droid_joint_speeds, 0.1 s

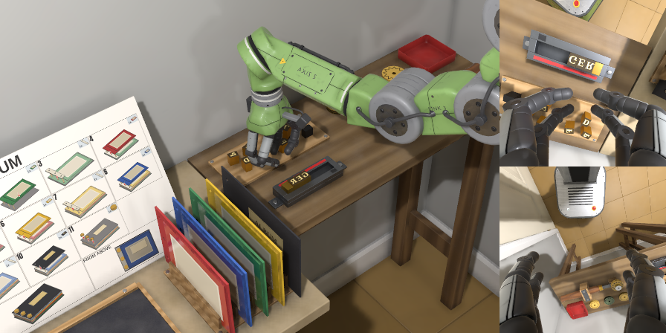R joints -42 -47 94 68 114 154 66, 318 14 241, 0 0 -100, 0 100 0, 126, tips 18 -74 147, 18 74 147, -18 74 147, -18 -74 147. L joints 32 9 38 43 40 -117 -46, 476 441 65, -6 -5 -100, -59 80 0, 26, tips 18 21 130, 18 -21 130, -18 -21 147, -18 21 147. Torso joints 813. Base. Camera -685 804 1210, 70 -19 -69, -30 -95 -5

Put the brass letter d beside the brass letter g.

[0.00, 0.00, 0.00, 0.00, 0.00, 0.00, 0.00, 0.00, 0.000, 0.000, 0.000, 0.000, 0.000, 0.000, 0.000, 0.000, 0.000, 0.000, 0.000, 0.000, 0.05, 0.37, -0.07, -0.48, -0.09, 0.38, 1.74, 0.79, 0.000, 0.000, 0.000, 0.000, 0.000, 0.000, 0.000, 0.000, 0.000, 0.000, 0.000, 0.000, 0.000, 0.000, 0.000, 0.00]
